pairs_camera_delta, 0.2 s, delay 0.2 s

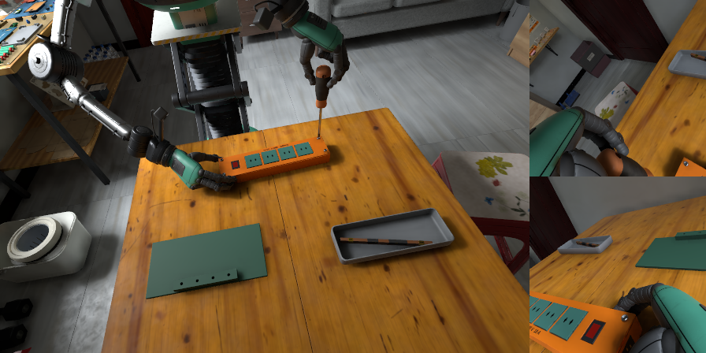R -105 -18 725, 81 4 58, 40 69 -61, 68, tips 15 7 125, 24 91 125, 6 90 125, -10 43 56, -22 42 51. L 127 -213 600, 14 59 80, -95 -14 28, 24, tips 16 -28 124, 23 -65 125, 6 -67 126, -10 -43 56, -21 -38 54. Base. Camera 1237, -10 -64 -77

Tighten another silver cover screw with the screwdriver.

R: position x=+0 y=+0 z=+0 rotation rx=+0.0 ry=-0.1 rz=-0.1 grip=-15 thumb thumb_x=+2 thumb_y=+29 thumb_z=-3 index index_x=-1 index_y=-16 index_z=+0 middle middle_x=+0 middle_y=-15 middle_z=-2 ring ring_x=+0 ring_y=-1 ring_z=+0 little little_x=+0 little_y=+0 little_z=+0 | L: position x=+3 y=-1 z=-1 rotation rx=-2.4 ry=-17.6 rz=-22.3 grip=-15 thumb thumb_x=+1 thumb_y=-27 thumb_z=-9 index index_x=-2 index_y=+12 index_z=-4 middle middle_x=+0 middle_y=+15 middle_z=-6 ring ring_x=+0 ring_y=+0 ring_z=+0 little little_x=+1 little_y=+0 little_z=+0 | base forward=+0 left=+0 turn_left=+0.0
